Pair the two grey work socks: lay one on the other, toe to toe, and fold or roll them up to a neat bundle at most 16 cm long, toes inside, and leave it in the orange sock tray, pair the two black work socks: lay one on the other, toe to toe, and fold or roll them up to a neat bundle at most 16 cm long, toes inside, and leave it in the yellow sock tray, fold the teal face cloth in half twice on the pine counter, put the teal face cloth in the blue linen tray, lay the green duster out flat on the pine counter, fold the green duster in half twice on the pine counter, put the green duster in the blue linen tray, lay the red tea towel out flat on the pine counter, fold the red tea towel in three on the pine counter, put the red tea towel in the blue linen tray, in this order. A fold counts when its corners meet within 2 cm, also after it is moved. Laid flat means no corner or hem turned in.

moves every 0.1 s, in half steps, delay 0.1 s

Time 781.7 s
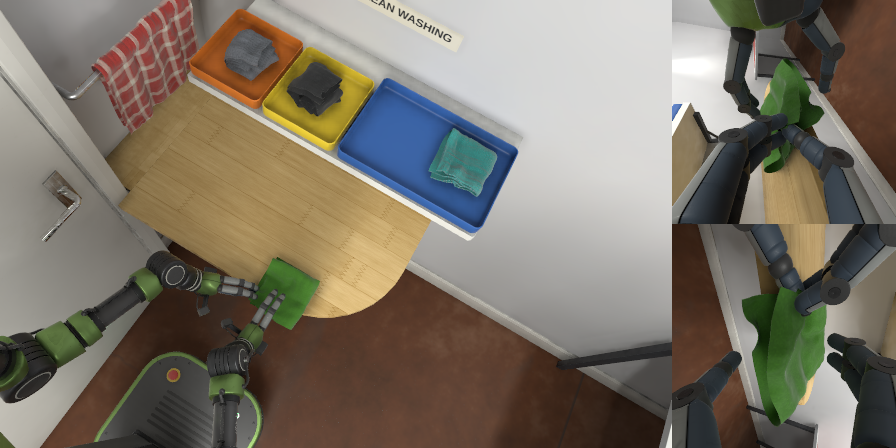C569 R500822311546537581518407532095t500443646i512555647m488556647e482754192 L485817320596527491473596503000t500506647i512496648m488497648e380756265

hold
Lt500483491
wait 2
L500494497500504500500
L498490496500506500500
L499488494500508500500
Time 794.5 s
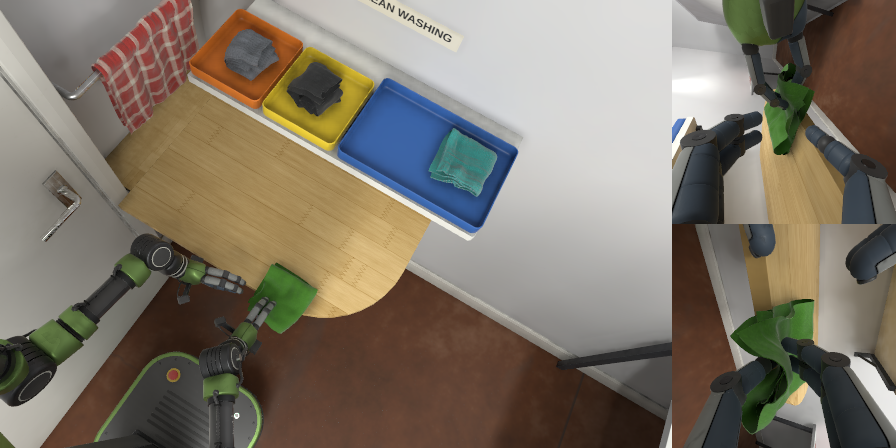C569 R496818312546536581518407531000t500491647i512505648m488507648e484753191 L474810321592533478468595508048t500533646i512468646m488468647e380756263

hold
L494498501502500501500
hold
hold
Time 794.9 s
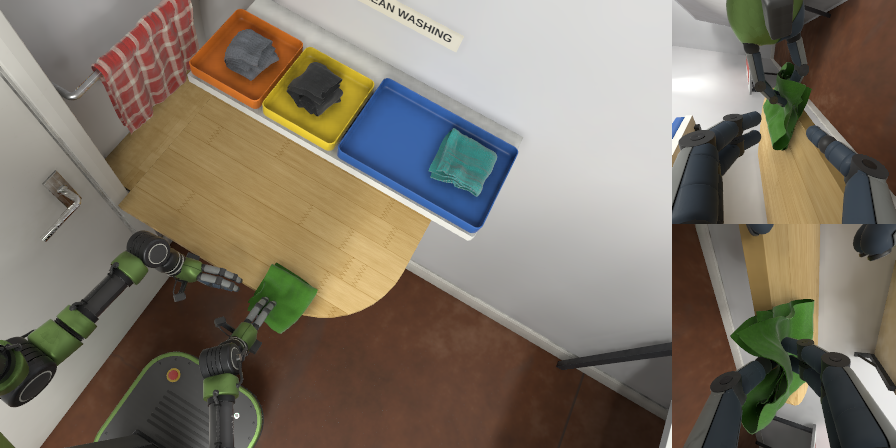C569 R496818312546536581518407531000t500491647i512505648m488507648e484753191 L472810322591534478467594507049t500534646i512467646m488467647e380756263

hold
R500498500
R500492500e500494500 L500492497e500494500
R498480499e500482500 L500480497e500482500
R498464499e500464500 L500464497e500464500
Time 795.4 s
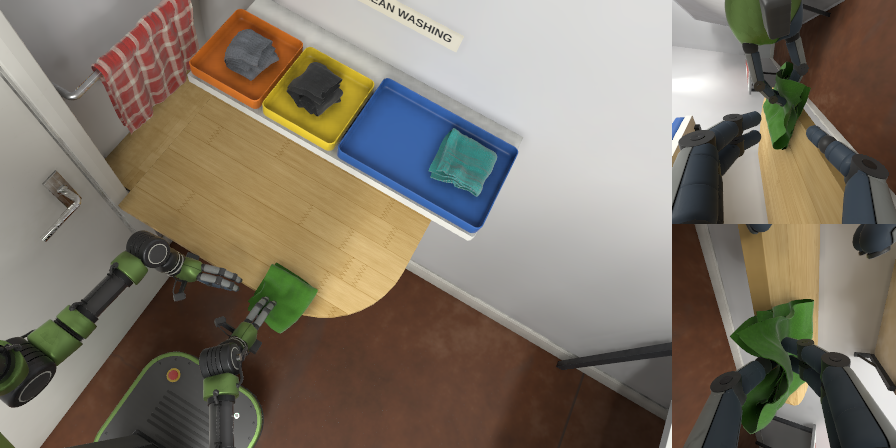C569 R496818312546536581518407531000t500491646i512505648m488507648e484753191 L472809322591534478467594508049t500534646i512467646m488467647e380756263

R498448499e500450500 L498448499e500450500
R498432499e501442498 L498432499e500442500
R498426499e500440497 L498426499e498440499
R498430499e500440497 L500430500e500440500
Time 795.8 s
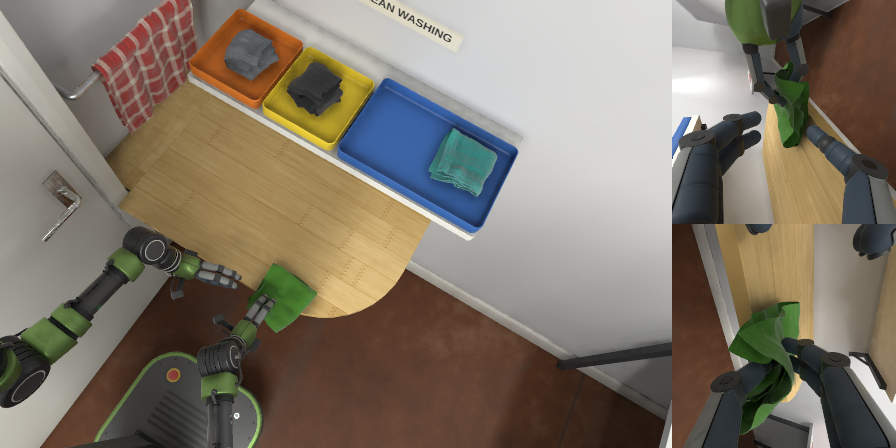C569 R496808312546536581518407531000t500491646i512505648m488507648e484745191 L472800322591534478467594508049t500534646i512467646m488467647e380747263

R498436499e500440500 L501436498e500442500
R500440497e500442500 L500440497e500442500
R500442497e500442500 L500442497e500442500
R500442497e500442500 L498442499e500442500
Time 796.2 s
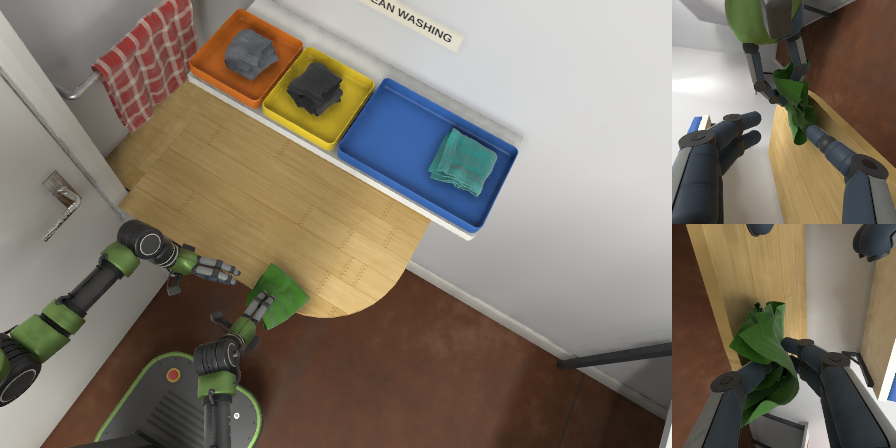C569 R496798312546536581518407531000t500491646i512505648m488507648e484735190 L472790322591534478467594508049t500534646i512467646m488467647e380738263

R498442499e500442500 L498442499e502442501
R498442499e500442500 L498442499e502442501
R500442500e499442502 L498442499e500442500
R500442500e500442500 L498442499e500442500
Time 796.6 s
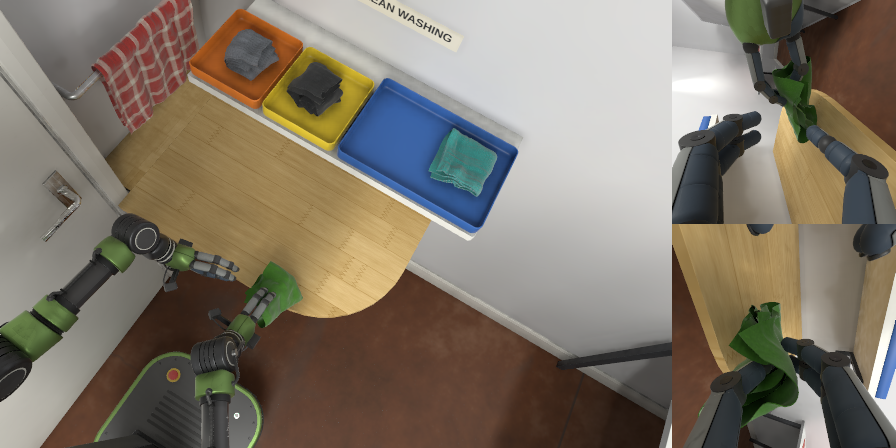C569 R496789312546536581518407531000t500491646i512505648m488507648e484726190 L472781322591534478467594508049t500534646i512467646m488467647e380729263

R500446500e500442503 L498448499e502442501
R498458499e499446504 L500458497e503446503
R498472499 L500474497
hold
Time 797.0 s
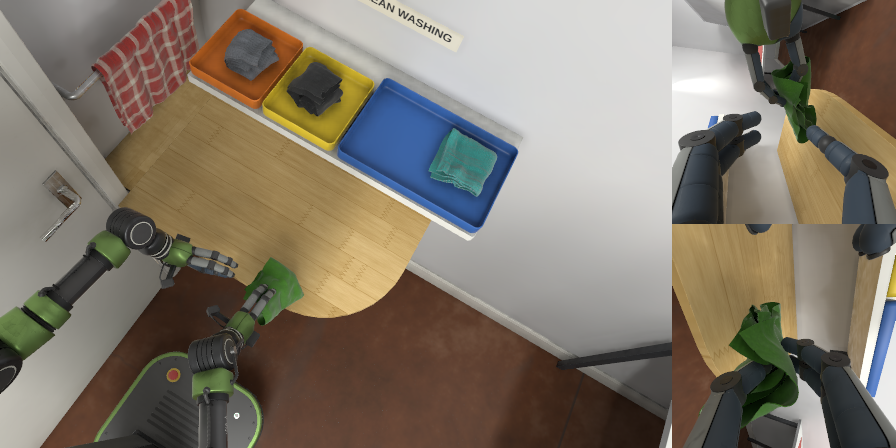C569 R496782312546536581518407531000t500491646i512505648m488507648e484718191 L472774322591534478467594508049t500534646i512467646m488467647e380721263

hold
hold
R500498497
B502500500
B510500500
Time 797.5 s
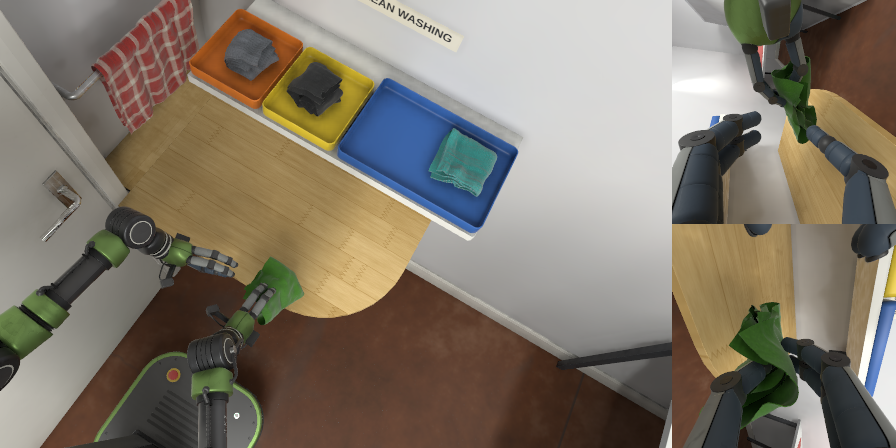C569 R496782312546536581518407531000t500491646i512505648m488507648e484717191 L472774322591534478467594508049t500534646i512467646m488467647e380720263

L500498500 B523500500
B537501500
B547501500
B550501500
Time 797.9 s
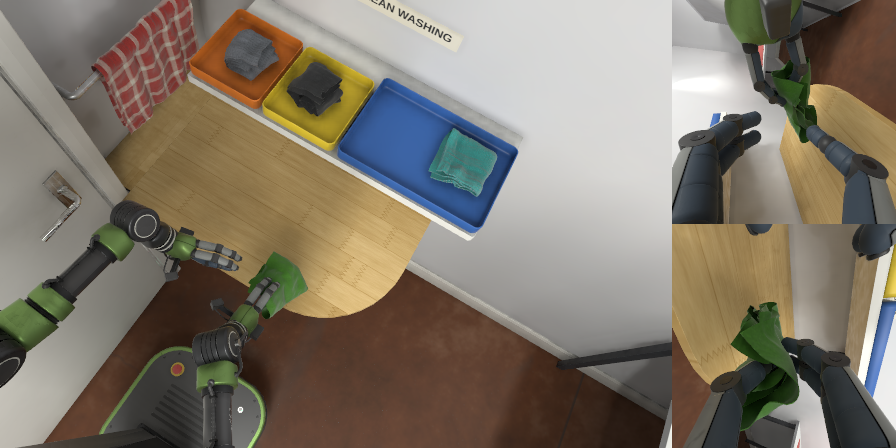C569 R499781317546535582517406531000t500491646i512505648m488507648e488717198 L475773328592534478467594509049t500534646i512467646m488467647e384720270

B547500499
B538501499
B524500500
B509500500
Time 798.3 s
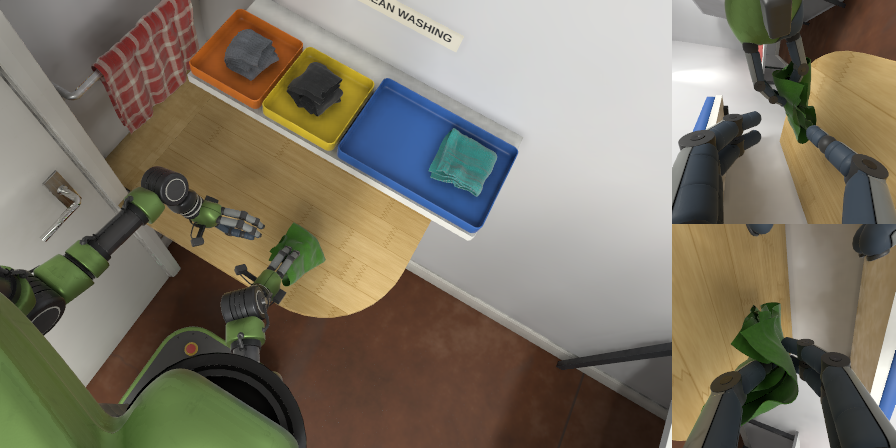C569 R510783338546537581518407532000t500491646i512505648m488507648e497717215 L487774349591534478466594507049t500534646i512467646m488467647e394720287

hold
hold
hold
hold
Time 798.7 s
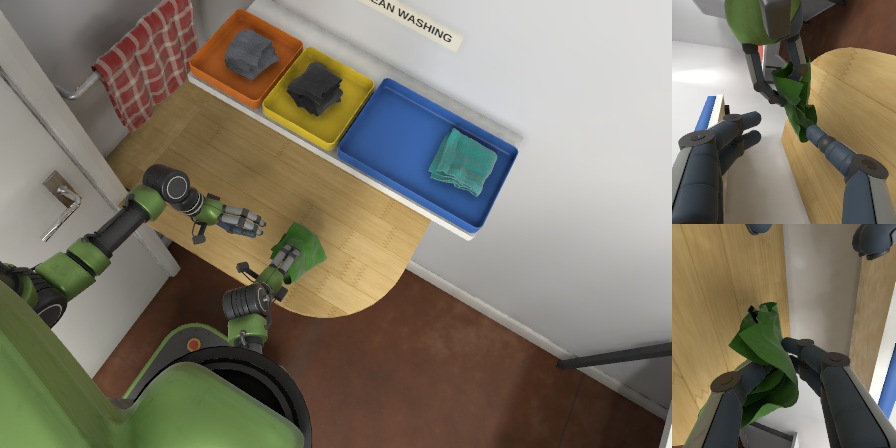C569 R510781337546535581517407531000t500491646i512505648m488507648e499717216 L486773347591534478467594508049t500534646i512467646m488467647e394720288

hold
hold
hold
hold
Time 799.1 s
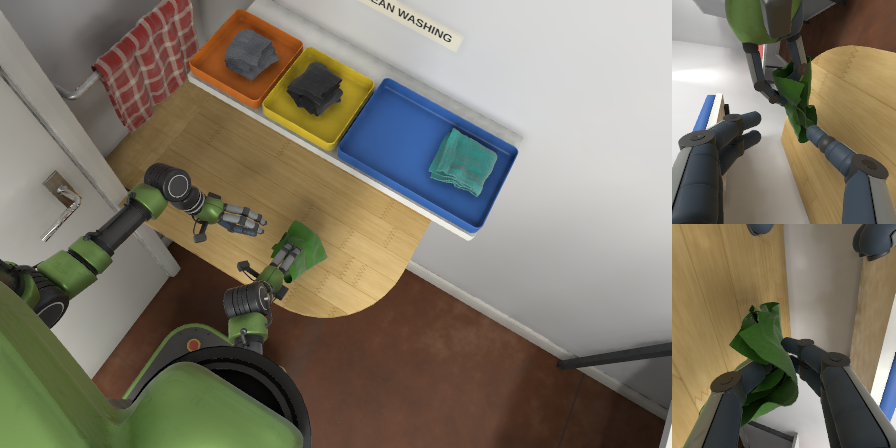C569 R511782339546536581518407531000t500491646i512505648m488507648e498717217 L487774349591534478467594508049t500534646i512467646m488467647e395720289

hold
hold
hold
hold
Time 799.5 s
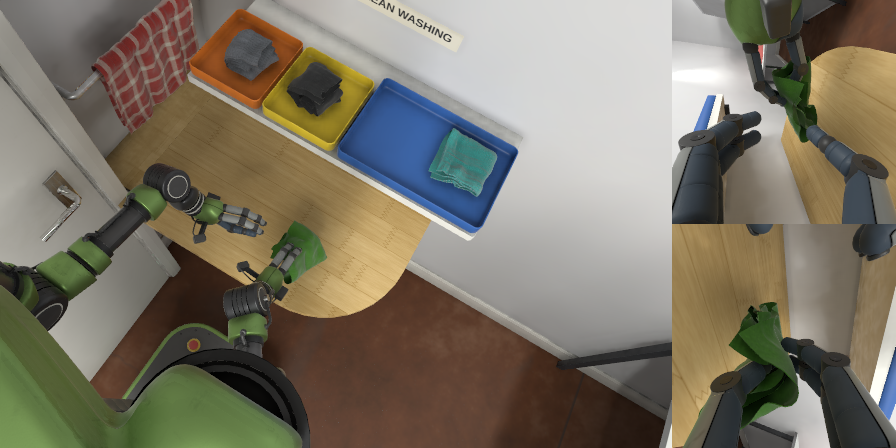C569 R510782338546536581518407531000t500491646i512505648m488507648e498717217 L487773348591534478467594508049t500534646i512467646m488467647e395720289

hold
hold
R500488497
R501476496501500498500
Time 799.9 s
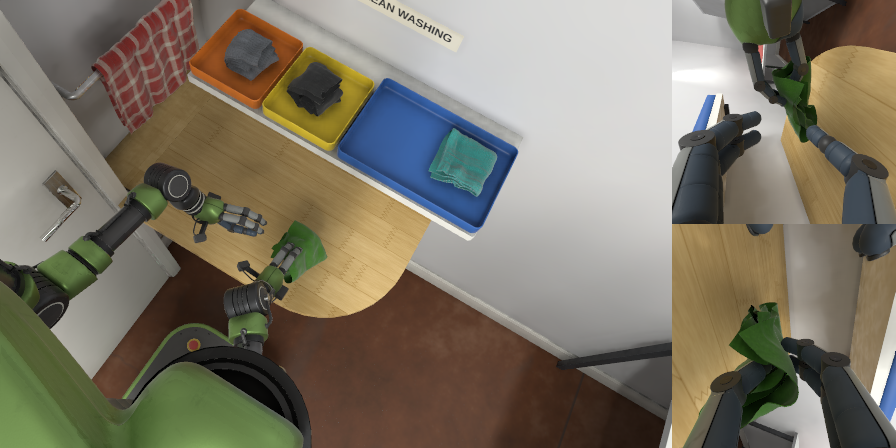C569 R511782338546536581518407531000t500491646i512505648m488507648e498717217 L487774349591534478467594508049t500534646i512467646m488467647e395720289

R502460494504500498500
R504444495505500497500
R505430497505500497500
R507418498507500495500
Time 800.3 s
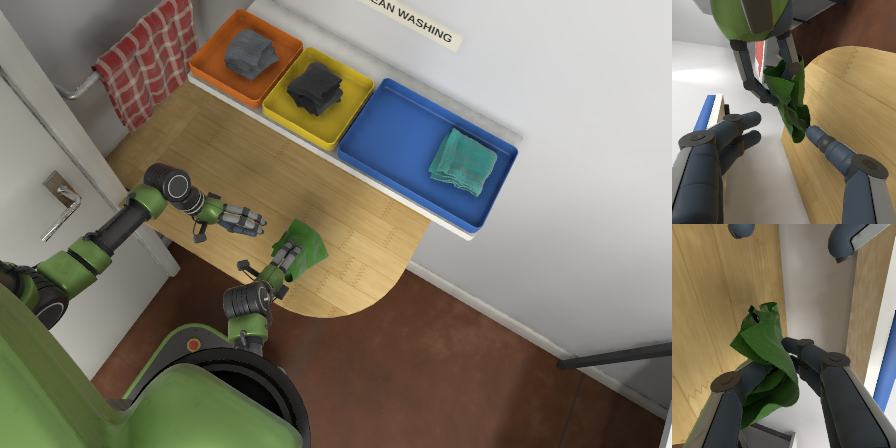C569 R511776338546534582517406530000t500491646i512505648m488507648e499717214 L487774349591534478467594508049t500534646i512467646m488467647e395720289

R507410498508500496500
R508408496508500496500
R508406496508500496500
R508406499508500496500
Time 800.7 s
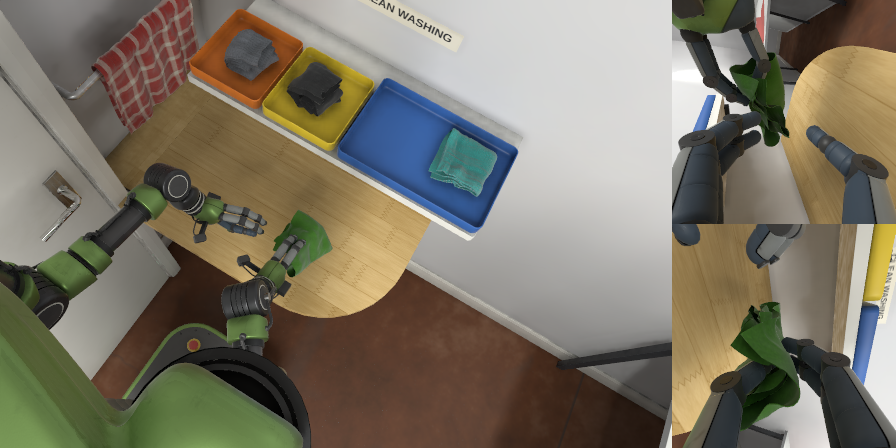C569 R512762337547530583515405526000t500491646i512505648m488507648e499715211 L487774349591534478467594508049t500534646i512467646m488467647e395720289

R508408499509500495500
R507408501
R507408501508500494500
R507408503507500495500
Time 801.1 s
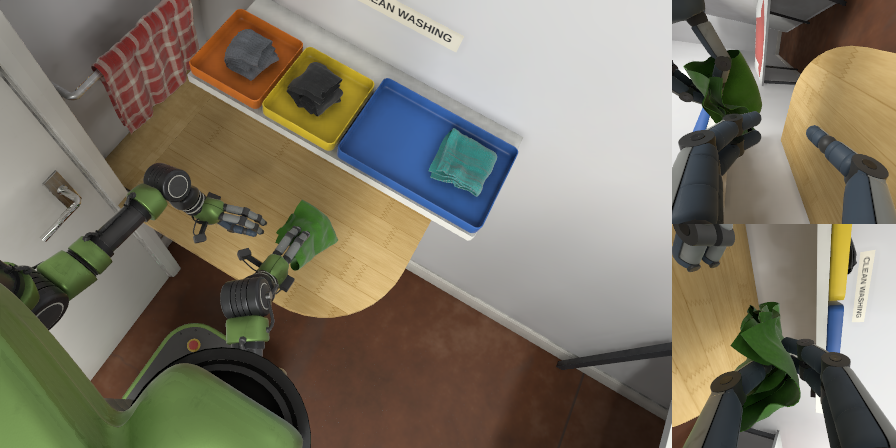C569 R514748338547526584513403523000t500491646i512505648m488507648e499715209 L487774349591534478467594508049t500534646i512467646m488467647e395720289

R507406503508500494500
R506404505506500492500
R506400508506500492500
R508396509503500493500
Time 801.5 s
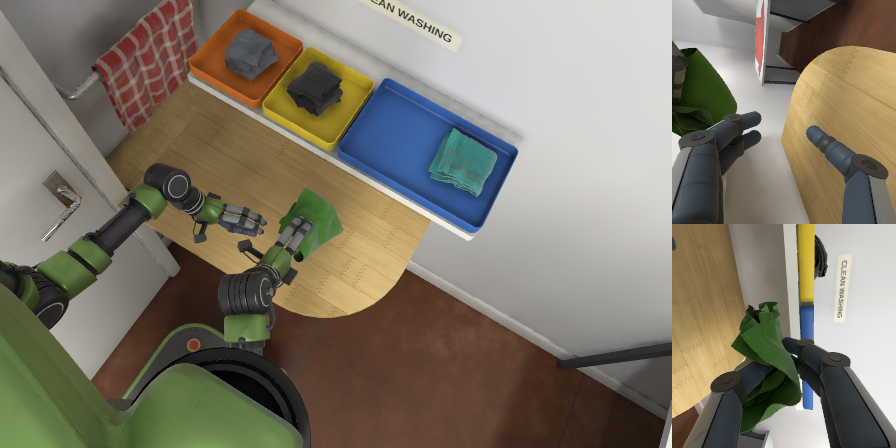C569 R515733338548522585510402519000t500491646i512505648m488507648e498715210 L487774349591534478467594508049t500534646i512467646m488467647e395720289

R510394513503502493500
R513394516503502493500
R513398519505500491500
R515402520505500491500
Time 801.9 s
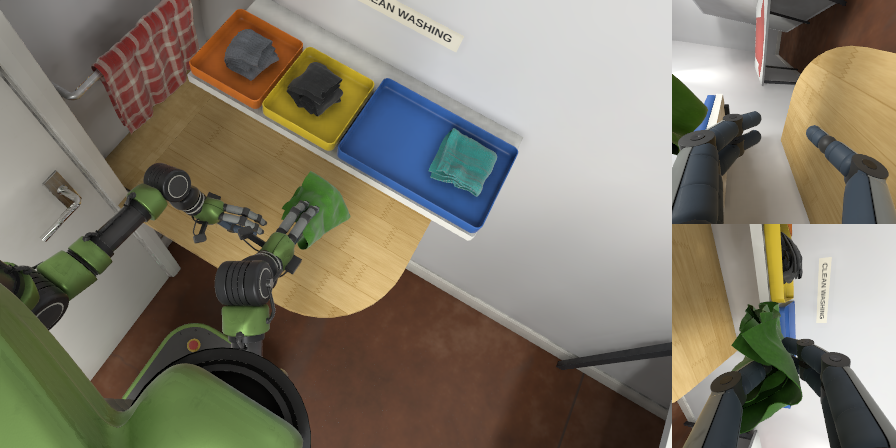C569 R516719340548519585506402518000t500491646i512505648m488507648e498716214 L487774349591534478467594508049t500534646i512467646m488467647e395720289

R515410523503500490500
R517416524502500491500
R518430525502500491500
R521442528501500493500
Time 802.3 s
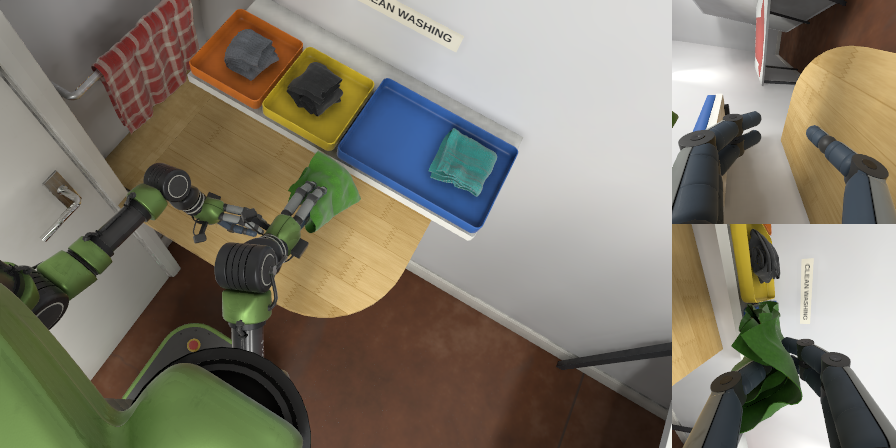C569 R519704344549515586502401516000t500491646i512505648m488507648e496719223 L487774349591534478467594508049t500534646i512467646m488467647e395720289

R530452532498502493500
R539458537494502495500
R552464544491502495500
R562468550488502496500
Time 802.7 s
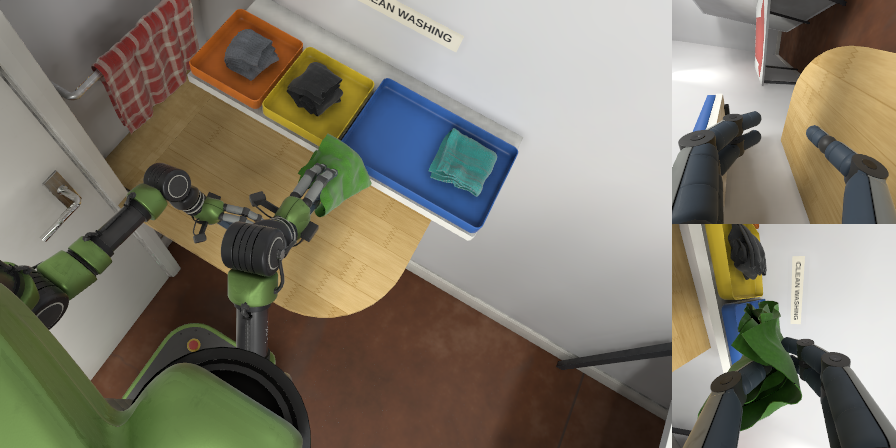C569 R524695350550514585498402518000t500491646i512505648m488507648e495721237 L487774349591534478467594508049t500534646i512467646m488467647e395720289

R573472556488502496500
R579474559487502494500
R580480560487502494500
R580484560487502494500
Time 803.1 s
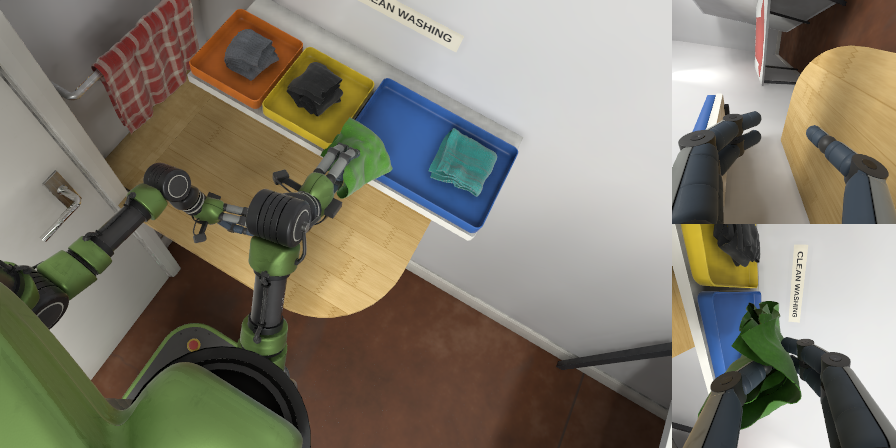C569 R534692358551518584496403523000t500491646i512505648m488507648e496720250 L487774349591534478467594508049t500534646i512467646m488467647e395720289

R576490559488502496500
R573494556487502497500
R570496557487502497500
R570498557486504499500
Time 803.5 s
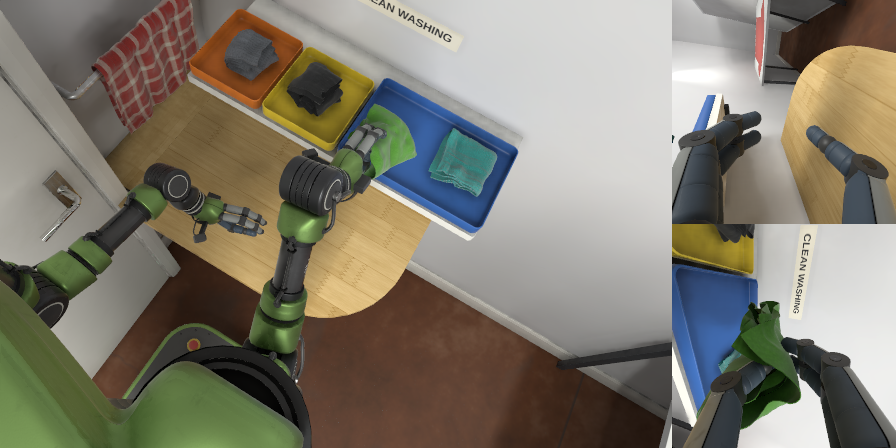C569 R546690368552523582493405530000t500491646i512505648m488507648e501718264 L487774349591534478467594508049t500534646i512467646m488467647e395720289

R569500558486504499500
R567504557486504499500
R567506557486504499500
R567510557487504497500
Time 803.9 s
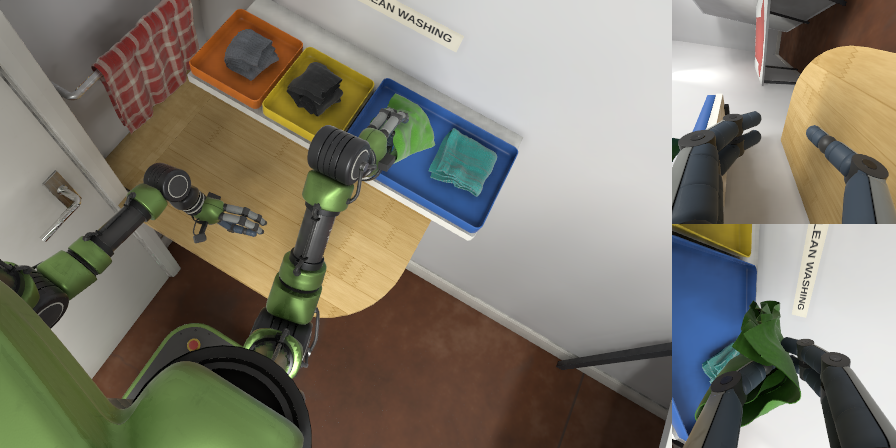C569 R557691377554528579493408538000t500492646i512505648m488507648e506713276 L487774349591534478467594508049t500534646i512467646m488467647e395720289

R567512557487504497500
R567514557487502497500
R562516553486502499500
R556516548488502498500
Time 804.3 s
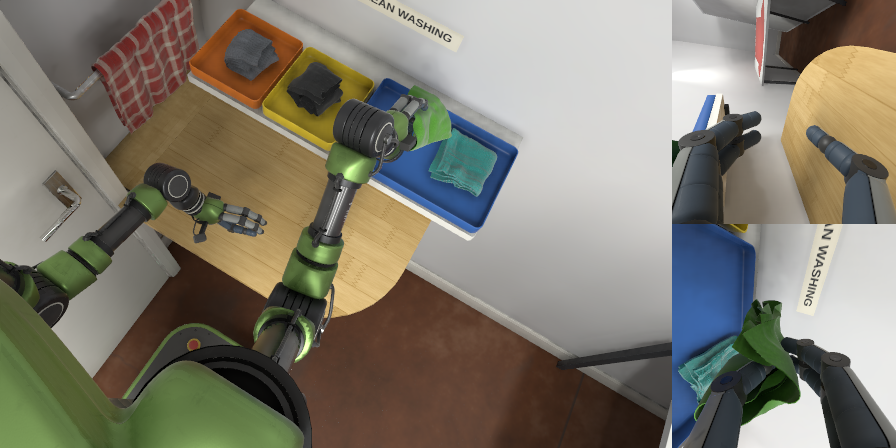C569 R568693387556533576493411545000t500492646i512505648m488507648e511708285 L487774349591534478467594508049t500534646i512467646m488467647e395720289

R544516538490502500500
R531512528493502499500
R520506516
hold
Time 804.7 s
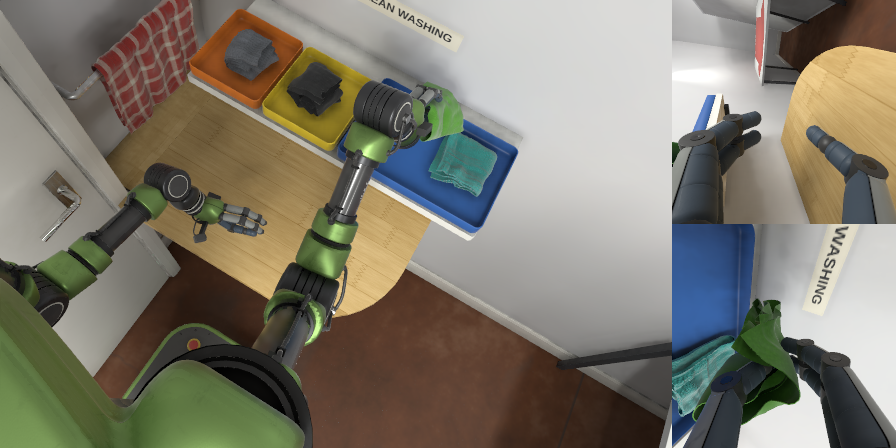C569 R576696394557538573493414550000t500492646i512505648m488507648e516703293 L487774349591534478467594508049t500534646i512467646m488467647e395720289

hold
hold
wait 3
R498502499
R497508500
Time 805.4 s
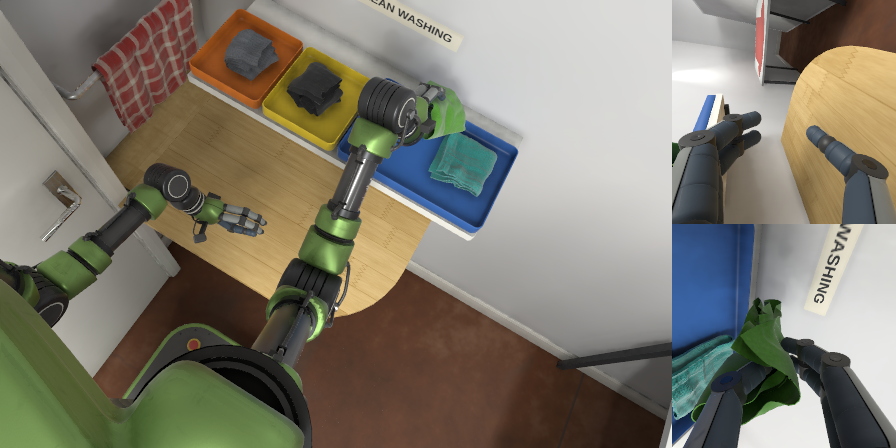C569 R577696395557538573493414551000t500492646i512505648m488507648e516702293 L487774349591534478467594508049t500534646i512467646m488467647e395720289

R496514502
R495520503
R495526503499500502500
R493530505
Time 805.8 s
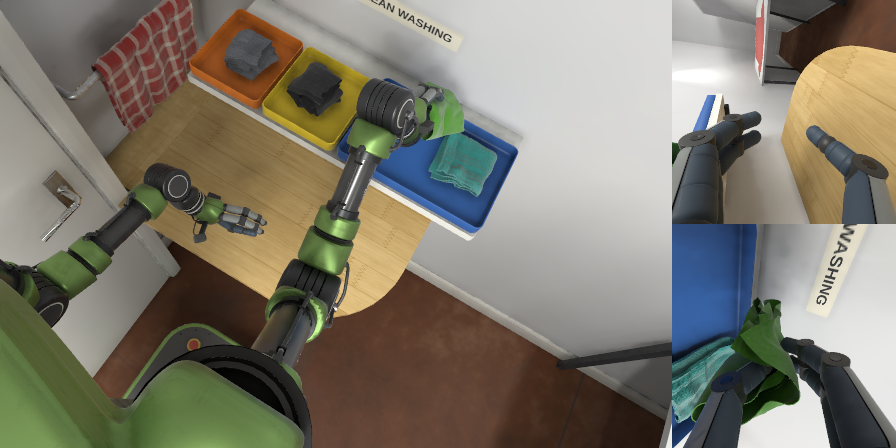C569 R577699396557538573493414551000t500492646i512505648m488507648e515703293 L487774349591534478467594508049t500534646i512467646m488467647e395720289

R493532505
R492532504
R492532504
R490532502497500500500
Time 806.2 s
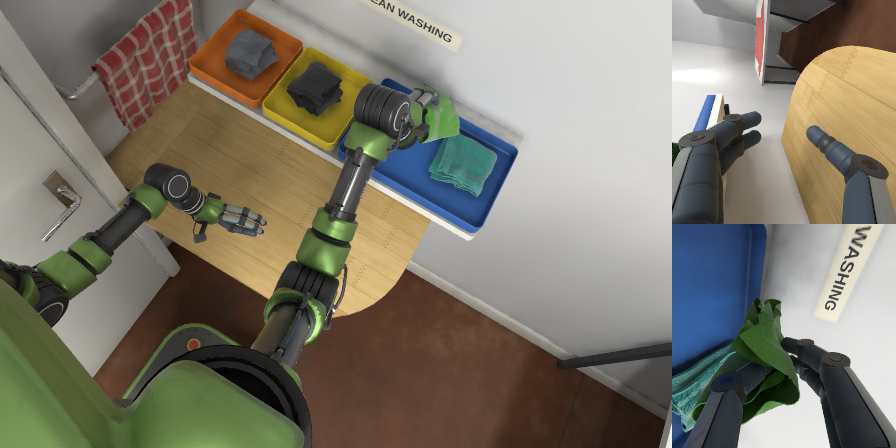C569 R576703397557539572493414551000t500492646i512505648m488507648e515703292 L487774349591534478467594508049t500534646i512467646m488467647e395720289

R489532501
R489532501496502502500
R488532498496502502500
R488532496495502503500
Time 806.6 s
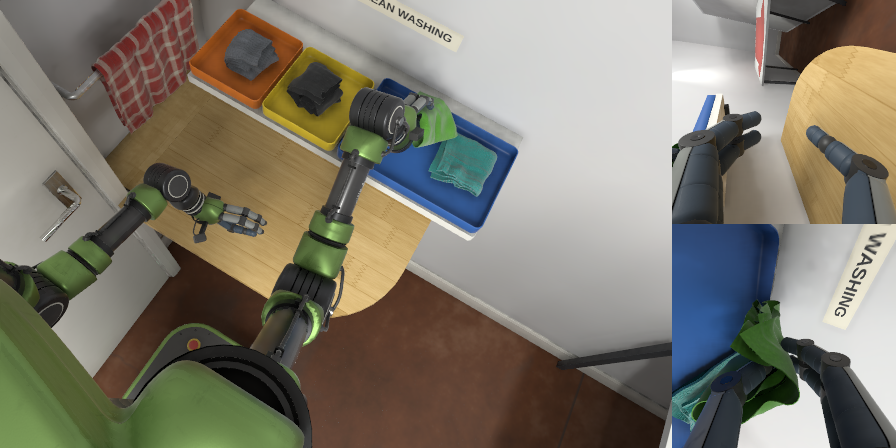C569 R574709397557541572494415553000t500492646i512505648m488507648e514704291 L487774349591534478467594508049t500534646i512467646m488467647e395720289

R486530491495502503500
R483530489495502503500
R483528489495502503500
R483524489496502502500
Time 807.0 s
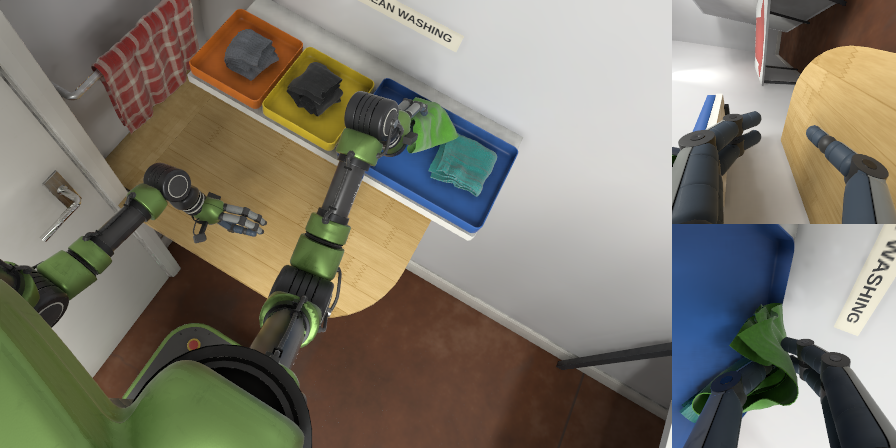C569 R572714396557544570496417555000t500492646i512505648m488507648e512705290 L487774349591534478467594508049t500534646i512467646m488467647e395720289

R488518490496502502500
R489514491
hold
hold
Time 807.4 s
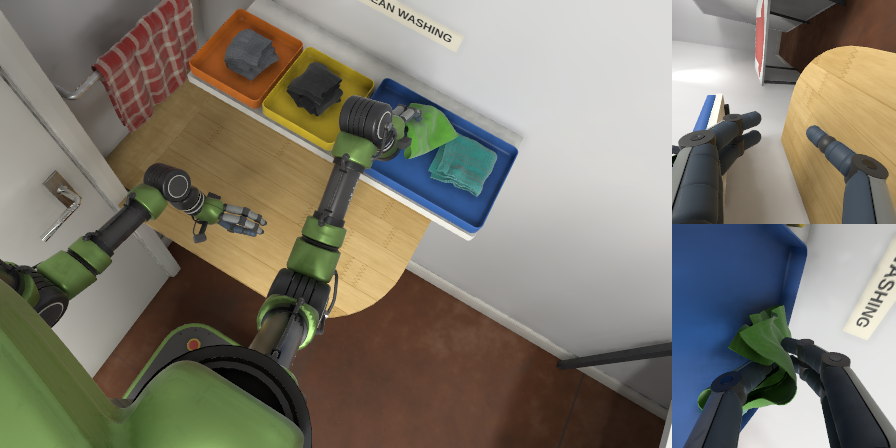C569 R571717395557545568497418557000t500492646i512505648m488507648e512706290 L487774349591534478467594508049t500534646i512467646m488467647e395720289

hold
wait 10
R498502496
R498504496499502502500
R498510496496502505500
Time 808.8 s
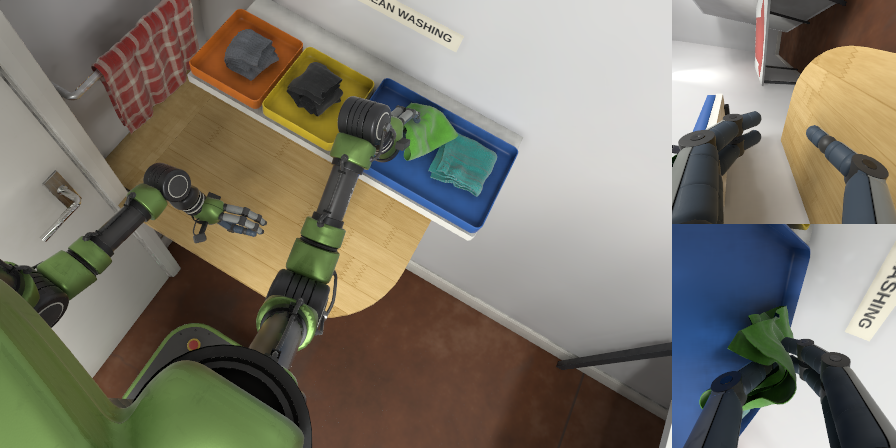C569 R570718395557546568498418557000t500492646i512505648m488507648e511706289 L487774349591534478467594508049t500534646i512467646m488467647e395720289

R498512496495502506500
R498516496495502509500
R498518496495504509500
R497520495495504509500
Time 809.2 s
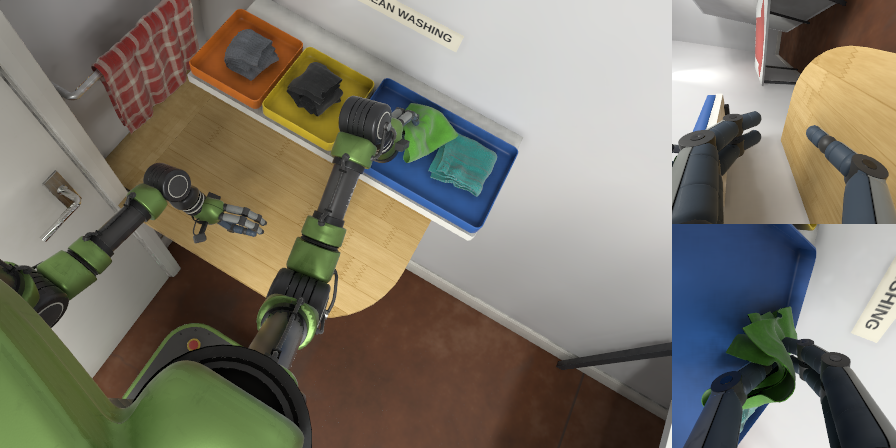C569 R570720395556549566501419559000t500492646i512505648m488507648e512705290 L487774349591534478467594508049t500534646i512467646m488467647e395720289

R497520495492504509500
R496518492492504509500
R495516493494504511500
R492514494496502512500
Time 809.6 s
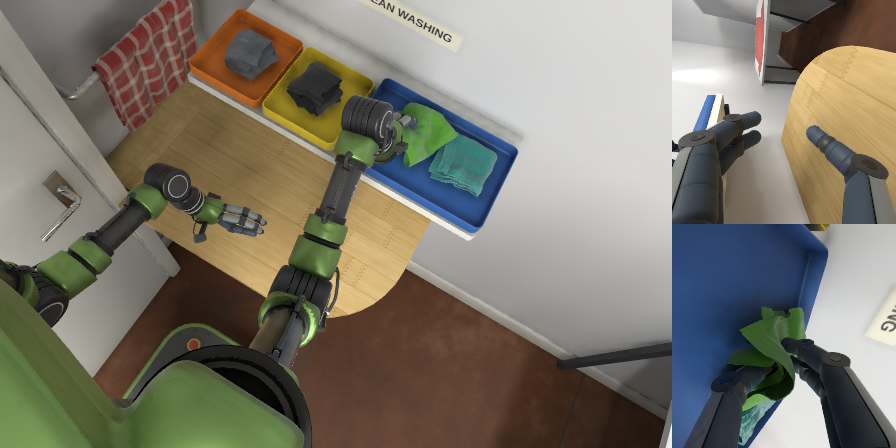C569 R570723394555554564506421561000t500492646i512505648m488507648e512705291 L487774349591534478467594508049t500534646i512467646m488467647e395720289

R491514495497502513500
R488512496496502515500
R483512496496502515500
R480512496496502515500
